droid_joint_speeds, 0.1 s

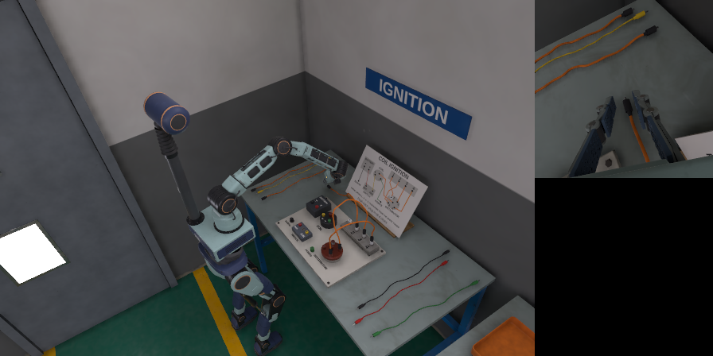R joints 0 66 -26 72 74 64 56, 687 5 65, 24 57 -79, 92 -38 0, 34. Torso joints 399. Base. Camera -427 -1193 1518, 39 66 -65, 79 -60 -14

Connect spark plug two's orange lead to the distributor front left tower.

[0.17, 0.16, 0.12, -0.15, 0.04, 0.09, -0.29, 0.76, -0.001, 0.000, 0.000, 0.00]
